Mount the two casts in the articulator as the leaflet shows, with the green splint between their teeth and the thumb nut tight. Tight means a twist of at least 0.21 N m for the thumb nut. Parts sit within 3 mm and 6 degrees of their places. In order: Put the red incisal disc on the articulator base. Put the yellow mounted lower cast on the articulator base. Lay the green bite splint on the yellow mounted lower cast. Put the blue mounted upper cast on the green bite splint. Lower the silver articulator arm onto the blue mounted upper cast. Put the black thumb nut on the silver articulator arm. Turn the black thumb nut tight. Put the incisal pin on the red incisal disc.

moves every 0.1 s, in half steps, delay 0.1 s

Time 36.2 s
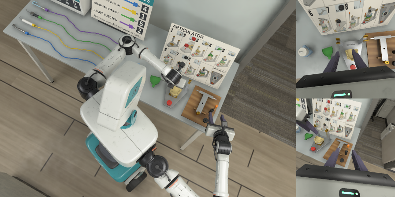C569 R605808347515564575598500480052e579770222 L550829402514593534592501460045e485770429

L432502512529488491500e495438496
L432514512530488490500e508448486
L437540512527490491500e523468477
L442560509525492492500e537488473
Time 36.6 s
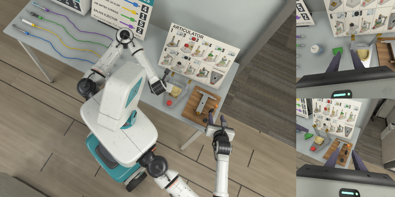C569 R605808346515564575598500480052e579770222 L535830405518581555595501468042e483758429

L454568510521492493500e543516470
L468564510516494496500
L483550508
L494530507
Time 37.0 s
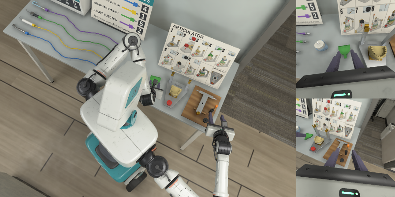C569 R605808346515564575598500480052e579770222 L525843408519570569596500473042e491760424

L499514504
L500506500
L502502501
hold
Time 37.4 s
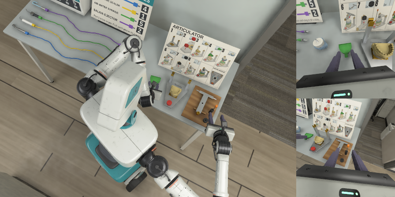C569 R605808346515564575598500480052e579770222 L524848408519570569596500473042e491763424

L500500500
hold
L500502500
L501508502
L501514504501498498500
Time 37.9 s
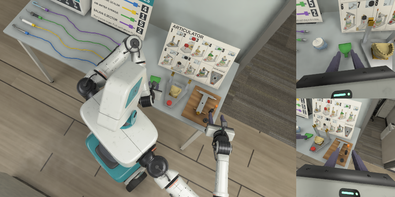C569 R605808346515564575598500480052e579770222 L525848409519570569596500473042e491763424

L500522506
L502528509
L502524509
L500518506
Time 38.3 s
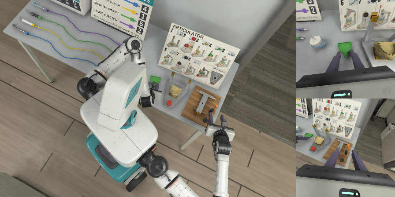C569 R605808346515564575598500480052e579770222 L525853410519569570597500474042e492767424

hold
hold
L500500500500500500460
L500500500500500500460
L500500500500500500460
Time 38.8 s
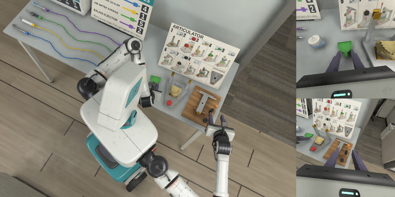C569 R605808346515564575598500480052e579770222 L525855411519569570597499474042e492768424

L500500500500500500466
hold
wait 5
L500488500
L501474498
